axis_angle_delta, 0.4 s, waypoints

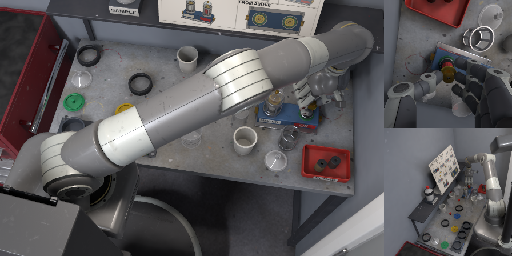R 504 -518 125, -2 6 -100, -38 92 6, 21, tips 0 -22 174, 30 20 177, 0 22 177, -30 20 177. Base. Camera -183 -330 1199, 43 12 -90, 24 -97 -1

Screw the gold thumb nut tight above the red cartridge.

position: 0.0 0.0 0.1; rotation: 0.00 0.00 1.00 5.9; gripper: 0.5; thumb: 0.0 0.7 -0.2; index: 0.0 -0.2 -0.1; middle: 0.0 -0.6 -0.1; ring: 0.0 -0.3 -0.1
base: 0.0 0.0 0.0
